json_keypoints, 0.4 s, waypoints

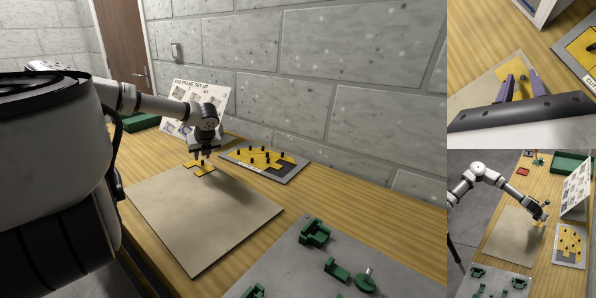R 717 398 55, 23 47 -86, 90 -44 0, 32. Base. Camera 251 -205 472, 61 64 -46, 71 -70 -3
{"arm": {"points": [689.5, 342.4, 157.5, 693.3, 409.8, 54.9, 739.8, 387.1, 54.8]}, "base": [0.0, 0.0, 0.000]}

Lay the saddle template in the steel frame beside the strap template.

{"arm": {"points": [689.7, 342.3, 137.4, 693.6, 409.6, 34.8, 740.1, 386.9, 34.8]}, "base": [-0.1, 0.0, 0.000]}
